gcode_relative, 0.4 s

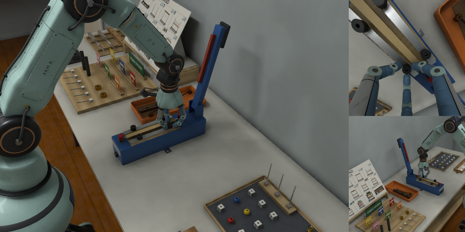R 453 37 105, 0 1 -100, 95 30 0, 26, tips 0 -21 147, 18 10 146, -18 10 147. Base. Camera 13 -769 863, 39 68 -62, 87 -49 0

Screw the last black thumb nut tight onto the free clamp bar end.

G91 G1 X0.0 Y0.0 Z0.0 A-0.4 B-0.1 C49.8 S26.0
